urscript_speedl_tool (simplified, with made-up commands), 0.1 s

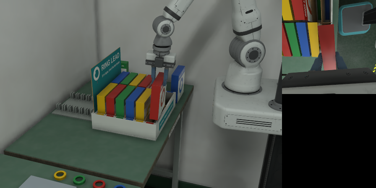R 75 541 1257, -4 100 0, 97 4 -25, 35. Base. Camera 772, 0 43 90, 100 -1 0

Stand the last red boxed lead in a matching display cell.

speedl(in_tool([0.019, -0.011, 0.011, 0.03, 0.00, 0.04]), a=5)
rq_move(182)
set_base([0.000, 0.000, 0.00])
